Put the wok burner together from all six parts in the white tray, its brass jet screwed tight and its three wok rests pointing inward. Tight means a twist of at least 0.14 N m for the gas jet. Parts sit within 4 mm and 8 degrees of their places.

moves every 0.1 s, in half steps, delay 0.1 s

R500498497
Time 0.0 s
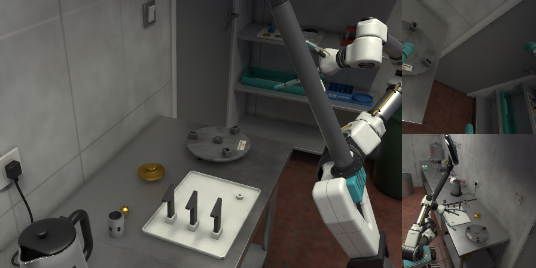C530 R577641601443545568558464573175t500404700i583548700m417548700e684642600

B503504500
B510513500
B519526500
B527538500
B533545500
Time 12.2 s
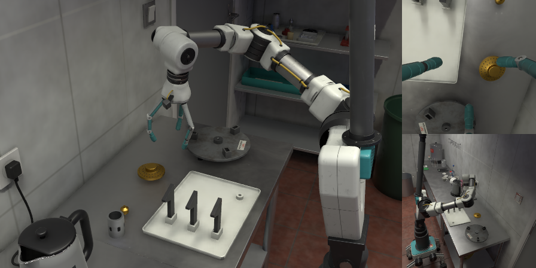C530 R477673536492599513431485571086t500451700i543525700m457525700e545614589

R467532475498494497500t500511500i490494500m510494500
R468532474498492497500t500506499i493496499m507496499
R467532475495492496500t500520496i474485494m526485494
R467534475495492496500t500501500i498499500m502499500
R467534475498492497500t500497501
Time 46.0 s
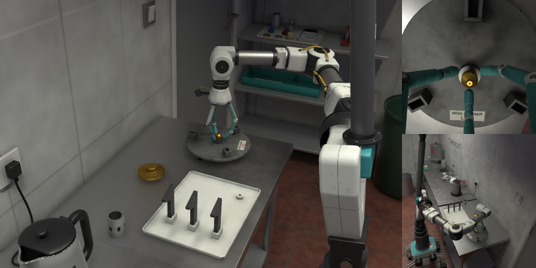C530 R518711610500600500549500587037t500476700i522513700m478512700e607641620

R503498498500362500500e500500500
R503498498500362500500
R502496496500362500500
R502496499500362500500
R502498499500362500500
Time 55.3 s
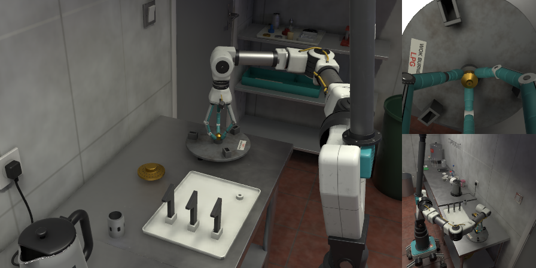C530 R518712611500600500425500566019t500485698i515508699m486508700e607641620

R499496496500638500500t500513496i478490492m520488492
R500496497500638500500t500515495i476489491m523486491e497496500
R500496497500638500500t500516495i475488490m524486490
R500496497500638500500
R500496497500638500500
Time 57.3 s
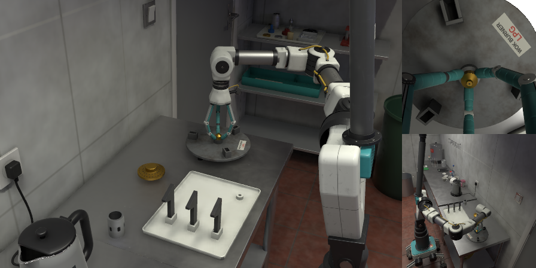C530 R518712611500600500483500401019t500485698i514508699m486508700e607640620

R502496496500638500500e500500500
R502496496500638500500
R502496496500632500500t500512496i481492493m519490493
R500496497500596500500t500504499i493497498m506497498
R500496497500554500500t500499500i501500500m499500500
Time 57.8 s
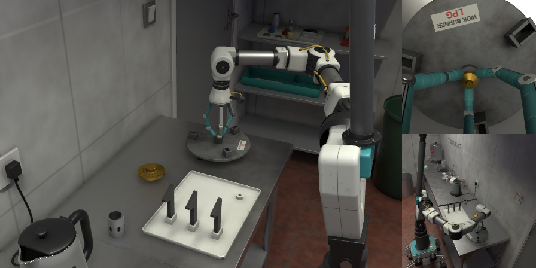C530 R518712611500600500407500462019t500485698i514508699m485508700e607640620

Rt500499500i501501500m499500500
Rt500498500i501501500m499501500
Rt500498500i501502500m498501500
Rt500494500i505503500m494503500
Rt500494500i505503500
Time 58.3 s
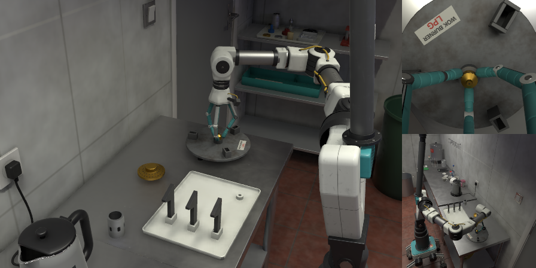C530 R518712611500600500403500476026t500481699i517510700m483510700e607640620

Rm497502500
R500498497500492500500
R500498497500454500500t500499501e497496500
R500498497500410500500
R500496497501378502500
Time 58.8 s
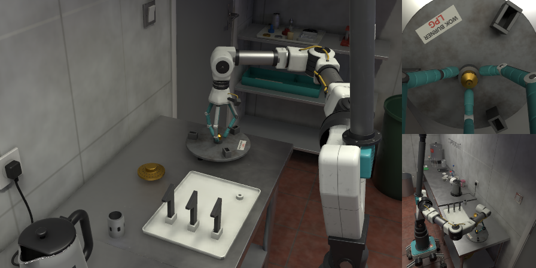C530 R518712611500600500407500463037t500475699i521512700m478512700e607640620

R502496499500366500500
R502498499500362500500e500500500
R500498500502362499500
R500496497501362502500
R500496497501362502500
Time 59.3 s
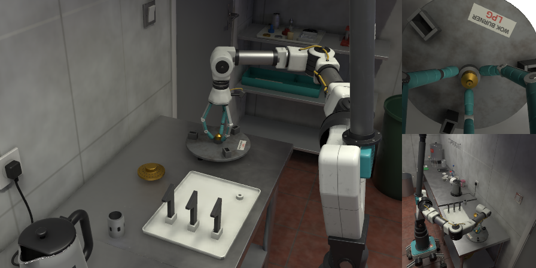C530 R518712611500600500482500402037t500475700i521512700m478512700e607640620

R500498497500362500500
R499498496500362500500e500500500
R499498496500362500500
R499496496500362500500
R500496497501362502500
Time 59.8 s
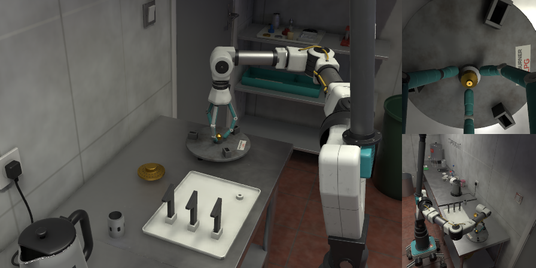C530 R518712611500600500576500435037t500475700i521512700m478512700e607640620

R500498497500362500500e503502500
R502496496500362500500
R502496496500362500500
R501498494500362500500
R502498496500362500500e503502500
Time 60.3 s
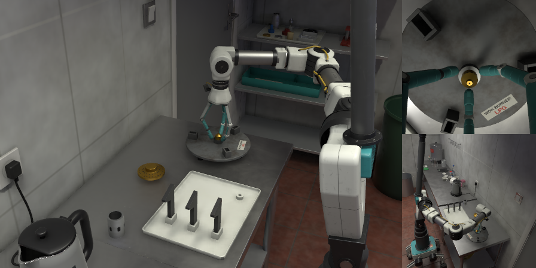C530 R518712611500600500595500533037t500475700i521512700m478512700e607641620

R502496496500362500500
R502496496500360500500
R500496497500362500500
R503498498500362500500e503502500
R503498498500362500500
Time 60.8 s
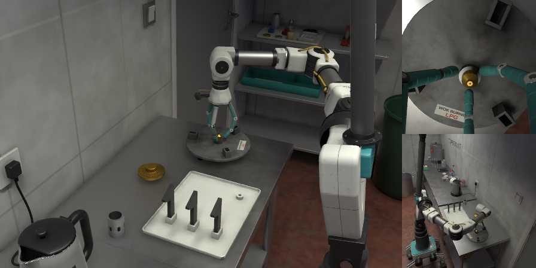C530 R518712610500600500519500598037t500475700i521512700m478512700e607641620

R503496498500362500500
R502496499500362500500
R502498499500368500500t500504500i497498500m504498500e500500500
R502498499500404500500t500506500i495497500m505497500
R500496497500446500500t500506500m505497500
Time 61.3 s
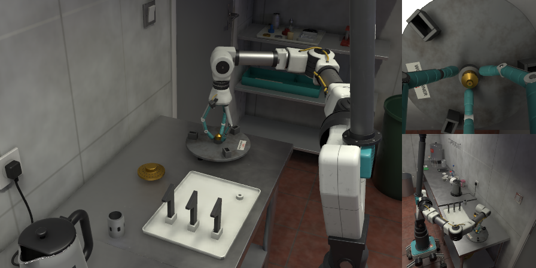C530 R518712611500600500426500568033t500477700i520511700m480511700e607641620

Rt500506500i495497500m505497500
Rt500506500i495497500m505497500
Rt500506500i495497500m502499500
Rt500505498i494497498m507496497
Rt500511495i486492494m516491493
R502498499500508500500t500514494i482490492m520489492
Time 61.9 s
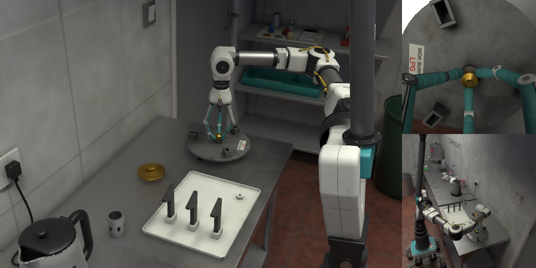C530 R518712610500600500417500556021t500484700i515509700m484509700e607641620

R500498497500544500500i482490492
R500496497500588500500
R500496497500620500500m518488493
R500496497500632500500e500500500
R500496497500634500500t500515495i480491492m519487492
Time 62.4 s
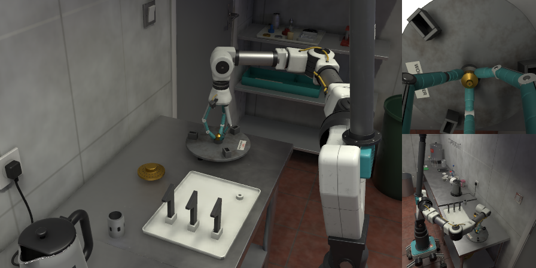C530 R518712610500600500456500590019t500485699i515508699m486509700e607641620

R500496497500634500500t500517494i478489491m521485490
R500496497500634500500t500513496i481492493m517487493e500498500
R500496497500634500500t500515494i479490491m520486491
R500496497500634500500t500513496i481492493m517487493
R500496497501634502500t500514495i480491492m518486492
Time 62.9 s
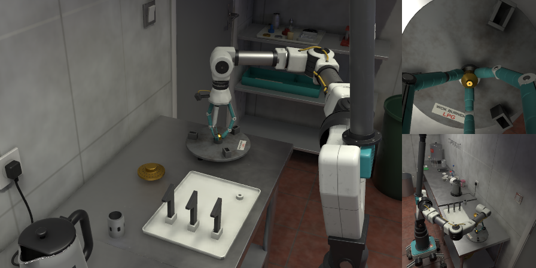C530 R518712611500600500552500585019t500485699i515508699m486509700e607641620

R500496497502636499500t500513496i481492493m517487493e500498500
R500496497502636499500
R500496497500636500500t500516495i478491492m520486492
R500496497500634500500t500517494i476489490m522484490
R502496499500634500500t500515495i479490491m520485491e500498500
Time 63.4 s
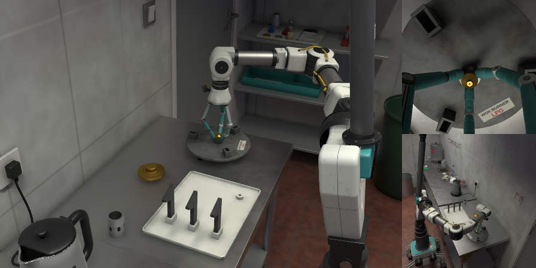C530 R518712611500600500600500500019t500485699i514508699m486509700e607641620

R500496497500634500500t500514495i480491492m518486492
R500496497503634500500t500513496i481492493m517487493
R502496496501634502500
R502496496500634500500t500515495i478491491m519485491e500500500
R503496498500634500500i479492492m518486492
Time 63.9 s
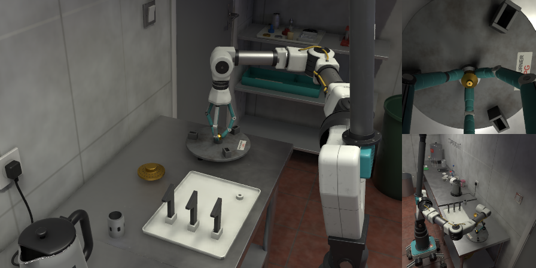C530 R518712611500600500553500415019t500485699i514508699m486509700e607641620

R500496497500636500500t500517494i477490491m521485491
R500496497500628500500t500515495i480492492m518486492
R502496496500596500500i479493492e497498500
R503496498500558500500t500517494i474495490m517482491
R502496496500532500500t500519493i470496489m518479490
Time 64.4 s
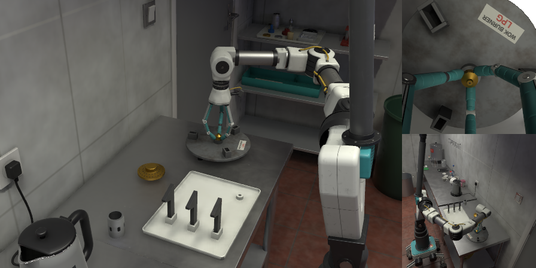C530 R518712611500600500468500405019t500485699i517504699m489511699e607640620

R504496495500522500500i468496488m519477489
R502496496500520500500m518476489
R502496496500518500500i468497488
R502496496500518500500
R502496496500518500500i467499488m517475489
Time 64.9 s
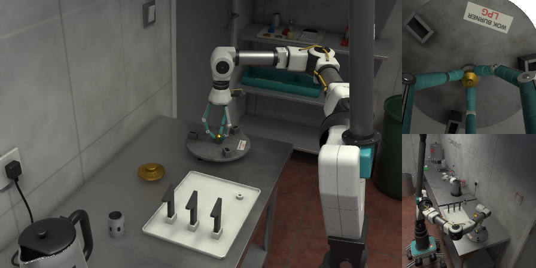C530 R518712611499600500453500412019t500485699i516504699m489511699e607640620

R502496496500520500500
R502496496500520500500i467500488m517474489
R502496496500520500500
R502496496500518500500t501519493i466501488m516472489
R502496496500514500500
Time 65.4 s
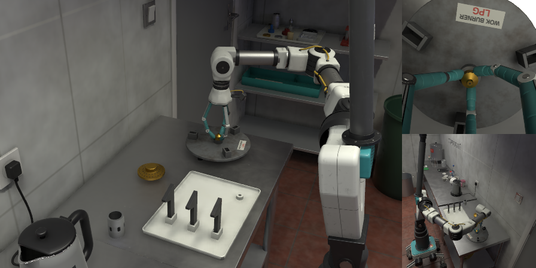C530 R518712611499600500441500419019t500485699i515504699m488511699e608640620

R500496497t501519493i467503489m516470488
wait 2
Rt500510497i486498495m511488495
Rt500499500i500499500m501500500
Ri501501500m499500500
Rt500499500i500502500m498500500
Rt500499500i500503500m497500500
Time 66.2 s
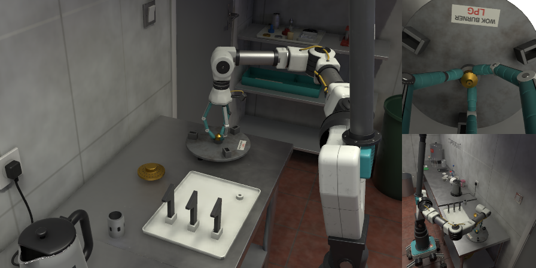C530 R518712611499600500437499422023t500483699i518504699m486513700e608640620

Rt500498500i501502500m497501500
Rt500492500i505506500m493502500
Rt500493500i505507500m494501500
Ri503506500m496499500
Ri500503500
Rm499499500
